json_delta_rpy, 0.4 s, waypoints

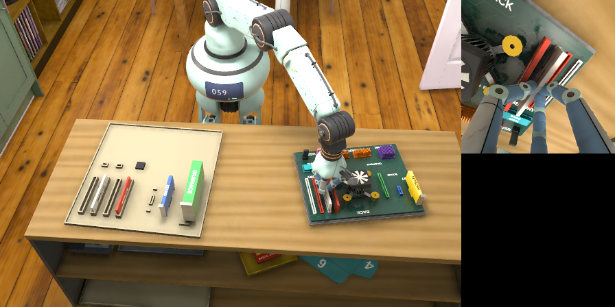R 586 353 58, 1 -1 -100, 19 -98 1, 1, tips 0 -10 145, 3 6 145, -5 6 143. Base. Camera 1472 191 1176, -67 -9 -74, -9 100 -4

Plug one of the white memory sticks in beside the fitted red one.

{"arm": {"position": {"x": 1.2, "y": 0.7, "z": -27.6}, "rotation": {"roll": -0.1, "pitch": 0.3, "yaw": -0.1}, "grip": 0.38, "thumb": {"thumb_x": 0.0, "thumb_y": 38.0, "thumb_z": -32.2}, "index": {"index_x": -39.5, "index_y": -26.7, "index_z": -54.7}, "middle": {"middle_x": 37.3, "middle_y": -24.8, "middle_z": -46.9}}, "base": {"forward": 0.1, "left": -0.1, "turn_left": 0.0}}
